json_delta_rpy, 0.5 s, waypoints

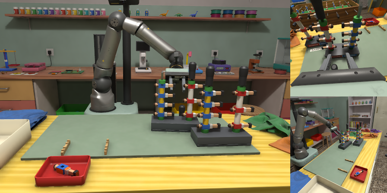R 380 394 154, 82 -9 -57, -11 -99 0, 46. Base. Camera 1364 186 393, -96 6 -27, 6 100 1

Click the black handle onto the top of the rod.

{"arm": {"position": {"x": -24.4, "y": 29.9, "z": -50.4}, "rotation": {"roll": 0.0, "pitch": 0.1, "yaw": 0.1}}, "base": {"forward": 0.0, "left": 0.1, "turn_left": 0.0}}
